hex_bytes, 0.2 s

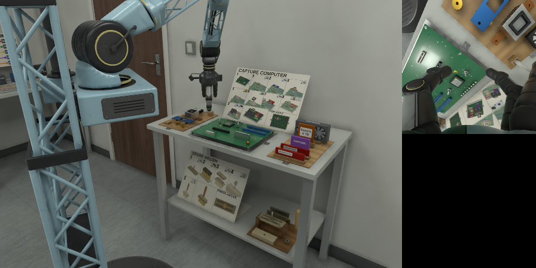R 34 452 1513, -1 100 1, 4 -1 100, 72, tips 0 -49 174, 30 125 157, 0 47 176, -30 125 157. Base. Camera 570, -1 38 93, 100 2 0

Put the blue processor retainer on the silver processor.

A098F986A8067FB49A66980079E80880080080080085280A800800800800800800
